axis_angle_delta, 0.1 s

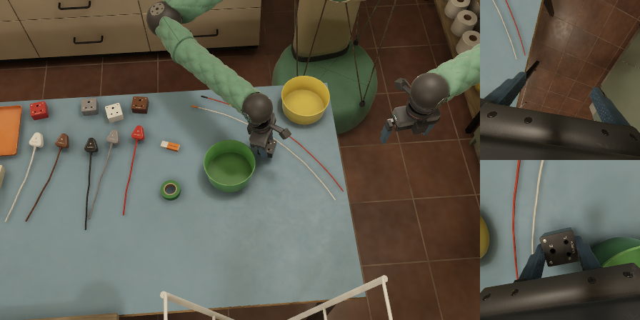R 683 -511 48, 9 16 -98, 85 -53 -1, 49. L 838 -168 259, 0 0 -100, 0 100 0, 110. Camera 1425 -765 1484, -44 10 -89, 22 98 0

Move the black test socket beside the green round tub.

right position: 1.1 0.3 -1.4; rotation: -0.03 0.01 1.00 6.2; gripper: 3.9
left position: -0.1 0.0 0.0; rotation: -0.60 -0.80 0.08 0.1
